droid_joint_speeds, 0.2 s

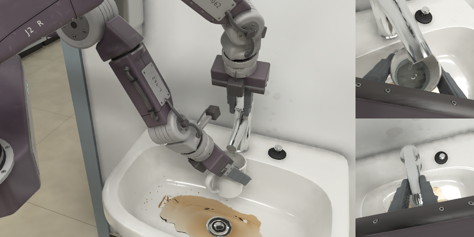R joints -10 55 72 23 36 -52, 601 -35 995, 28 28 -92, 71 -71 0, 22. L joints -39 81 70 -98 30 136, 580 -68 842, 68 9 -72, 11 -99 -1, 79. Torso joints 759. Camera 198 -613 1422, 33 77 -55, 92 -39 0

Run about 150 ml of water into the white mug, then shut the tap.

[0.17, -0.16, 0.85, 1.65, -0.79, -1.74, 1.00, 0.00, 0.01, -0.01, 0.00, 0.00, 0.00, 0.37, 0.000]
